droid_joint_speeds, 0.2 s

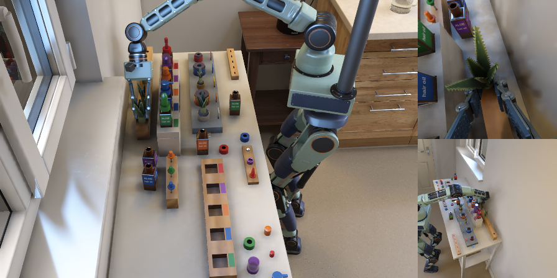R joints 1 62 29 64 8 59 -97, 605 296 85, -16 50 -85, 96 29 0, 25. Torso joints 404. Base. Camera 106 1361 1067, 16 -70 -69, -97 -23 0

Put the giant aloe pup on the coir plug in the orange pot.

[0.00, 0.00, 0.00, 0.00, 0.00, 0.00, 0.00, 0.83, 0.000, 0.000, 0.000, 0.00]
